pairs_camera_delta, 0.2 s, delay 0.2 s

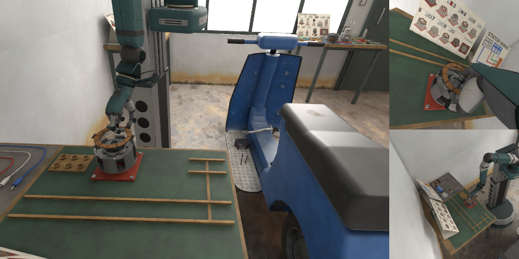R -218 3 682, 9 85 52, -51 48 -71, 7, tips 18 31 107, 18 61 108, 6 45 63. Base. Camera 499, 3 -83 -55

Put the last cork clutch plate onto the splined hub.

position x=-3 y=+13 z=+7 rotation rx=-0.1 ry=+0.0 rz=+0.0 grip=-7 thumb thumb_x=+0 thumb_y=+5 thumb_z=-2 index index_x=+1 index_y=-7 index_z=-3 middle middle_x=+0 middle_y=+0 middle_z=+0 | base forward=+0 left=+0 turn_left=+0.0
